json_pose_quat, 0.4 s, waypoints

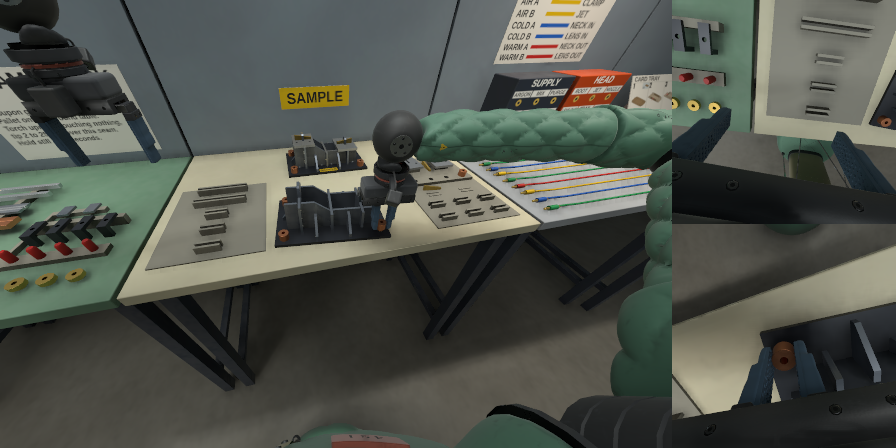R 526 -185 27, 0 0 -100, 3 100 0, 23. L 571 312 213, 0 0 -100, -4 -100 0, 110. Camera 142 -12 390, 73 -12 -67, -16 -99 0
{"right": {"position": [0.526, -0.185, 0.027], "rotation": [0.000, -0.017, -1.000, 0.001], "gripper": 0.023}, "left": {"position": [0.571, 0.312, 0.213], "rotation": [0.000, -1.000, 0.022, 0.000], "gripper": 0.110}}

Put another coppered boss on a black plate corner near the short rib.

{"right": {"position": [0.525, -0.185, 0.017], "rotation": [0.000, -0.017, -1.000, 0.000], "gripper": 0.000}}
